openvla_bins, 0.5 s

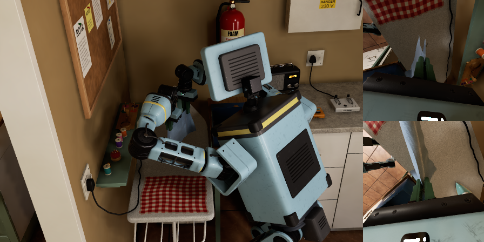R 24 -51 1963, 6 85 53, -88 -21 43, 7. L -57 30 1834, 2 72 69, -88 -32 36, 4. Base. Camera 2095, -6 -85 -52

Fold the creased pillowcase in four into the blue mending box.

152 103 103 131 180 160 11 120 93 125 123 167 176 0 128 128 128
